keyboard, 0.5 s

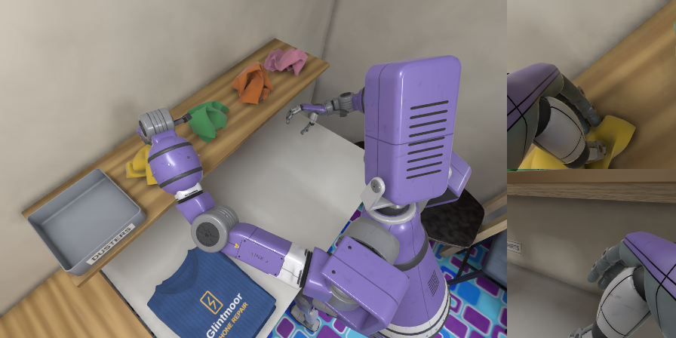R 181 843 781, -56 74 -37, -81 -42 40, 60, tips 15 9 124, 21 84 125, 4 84 125, -13 85 122. L -295 677 541, 0 100 0, 69 0 -73, 17, tips 15 -32 124, 21 -64 125, 4 -63 125, -12 -59 122. Base. Camera 1826, 0 83 56, 100 0 0

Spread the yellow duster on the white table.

L> d1 f5 x1 index 0 1 0 middle 0 1 0 ring 0 1 0
